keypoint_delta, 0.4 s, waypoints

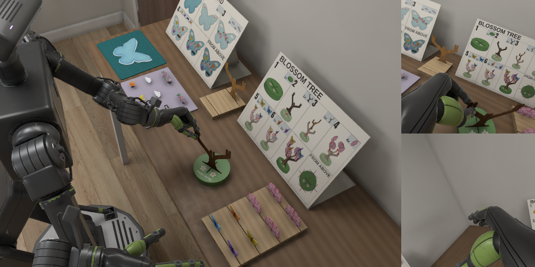R -44 737 347, 77 36 52, 62 -29 -73, 96, tips 15 -12 123, 21 106 124, 4 106 125, -13 107 122, -28 104 102. L -18 999 853, 68 61 -40, -48 -3 -88, 0, tips 15 -40 124, 16 -53 125, 6 -45 63, -10 -43 56, -22 -42 51. Base. Camera 1144, 0 76 65, 100 0 0

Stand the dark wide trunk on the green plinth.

R500500500t500500500 L500500500491499484509501516t500517500i498482500m500501504r500501504l500501503
